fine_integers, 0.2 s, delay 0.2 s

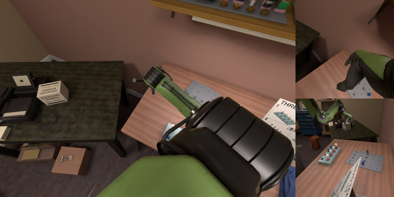R 430 -371 238, -3 -2 -100, 61 -79 0, 42, tips 15 8 125, 15 86 125, 6 43 74, -10 40 66. Base. Head -40 57. Camera 103 -45 836, 41 -35 -84, -64 -77 0
42983,-37073,23821,29599,10129,-518,4192,1513,769,12463,1545,8586,12530,610,4336,7430,-978,3987,6613,0,0,0,-6983,10009

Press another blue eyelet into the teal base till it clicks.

41178,-44412,19144,28708,10349,-3113,1766,1507,2431,12480,1543,6717,12559,612,4305,7447,-976,3987,6623,1,0,3,-6983,10025
